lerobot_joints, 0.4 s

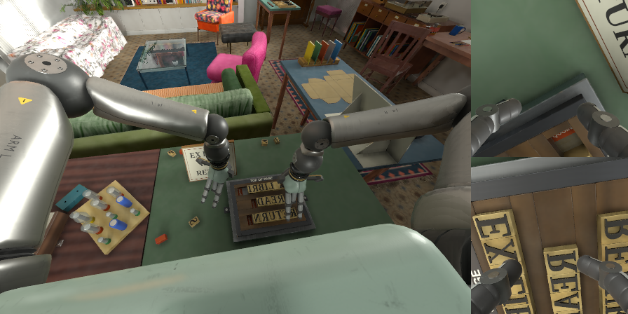R joints 100 55 -122 136 -69 -13 -9, 345 -251 83, 0 0 -100, -100 7 0, 47, tips 0 -33 145, 23 101 131, 0 32 147, -23 103 129. L joints 101 7 -118 108 -61 3 -28, 421 -3 87, -1 0 -100, 80 -60 0, 48, tips 0 33 145, 23 -103 129, 0 -32 146, -23 -97 134. Torso joints 784. Base. Head -9 54. Camera 126 -14 680, 57 -9 -81, -15 -99 0
{"right_j1.pos": 100.0, "right_j2.pos": 54.9, "right_j3.pos": -122.4, "right_j4.pos": 135.6, "right_j5.pos": -68.6, "right_j6.pos": -12.9, "right_j7.pos": -9.2, "right_grip.pos": 37, "right_thumb_x.pos": 0.0, "right_thumb_y.pos": -33.3, "right_thumb_z.pos": 145.0, "right_index_x.pos": 23.0, "right_index_y.pos": 100.5, "right_index_z.pos": 131.1, "right_middle_x.pos": 0.0, "right_middle_y.pos": 31.6, "right_middle_z.pos": 146.6, "right_ring_x.pos": -23.0, "right_ring_y.pos": 102.9, "right_ring_z.pos": 128.8, "left_j1.pos": 101.2, "left_j2.pos": 6.8, "left_j3.pos": -118.1, "left_j4.pos": 107.5, "left_j5.pos": -61.2, "left_j6.pos": 3.0, "left_j7.pos": -28.0, "left_grip.pos": 38, "left_thumb_x.pos": 0.0, "left_thumb_y.pos": 33.2, "left_thumb_z.pos": 144.8, "left_index_x.pos": 23.0, "left_index_y.pos": -102.8, "left_index_z.pos": 129.1, "left_middle_x.pos": 0.0, "left_middle_y.pos": -32.0, "left_middle_z.pos": 146.1, "left_ring_x.pos": -23.0, "left_ring_y.pos": -97.2, "left_ring_z.pos": 133.8, "t1.pos": 783.6, "forward.pos": 0.0, "left.pos": 0.0, "turn_left.pos": 0.0, "pan.pos": -8.7, "tilt.pos": 54.3}

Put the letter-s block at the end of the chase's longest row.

{"right_j1.pos": 96.8, "right_j2.pos": 33.5, "right_j3.pos": -116.0, "right_j4.pos": 135.6, "right_j5.pos": -69.9, "right_j6.pos": -11.4, "right_j7.pos": 28.6, "right_grip.pos": 38, "right_thumb_x.pos": 0.0, "right_thumb_y.pos": -33.7, "right_thumb_z.pos": 145.0, "right_index_x.pos": 23.0, "right_index_y.pos": 103.9, "right_index_z.pos": 127.8, "right_middle_x.pos": 0.0, "right_middle_y.pos": 30.9, "right_middle_z.pos": 147.0, "right_ring_x.pos": -23.0, "right_ring_y.pos": 102.8, "right_ring_z.pos": 128.9, "left_j1.pos": 106.0, "left_j2.pos": 16.7, "left_j3.pos": -124.6, "left_j4.pos": 112.9, "left_j5.pos": -57.0, "left_j6.pos": 3.4, "left_j7.pos": -59.2, "left_grip.pos": 38, "left_thumb_x.pos": 0.0, "left_thumb_y.pos": 33.6, "left_thumb_z.pos": 144.8, "left_index_x.pos": 23.0, "left_index_y.pos": -102.8, "left_index_z.pos": 129.2, "left_middle_x.pos": 0.0, "left_middle_y.pos": -32.3, "left_middle_z.pos": 146.1, "left_ring_x.pos": -23.0, "left_ring_y.pos": -99.8, "left_ring_z.pos": 131.4, "t1.pos": 782.4, "forward.pos": -0.1, "left.pos": -0.1, "turn_left.pos": 0.0, "pan.pos": -8.6, "tilt.pos": 54.3}
